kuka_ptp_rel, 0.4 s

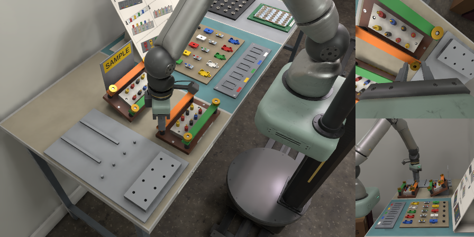R joints -23 39 36 106 -32 45 -139, 355 393 73, 1 1 -100, -58 81 0, 35. Torso joints 500. Base. Camera 18 841 755, 34 -54 -77, -84 -55 2

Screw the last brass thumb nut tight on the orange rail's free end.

PTP_REL {A1 -7.84, A2 -2.76, A3 -10.37, A4 -0.01, A5 8.86, A6 -2.43, A7 37.43}
GRIP(18.2)
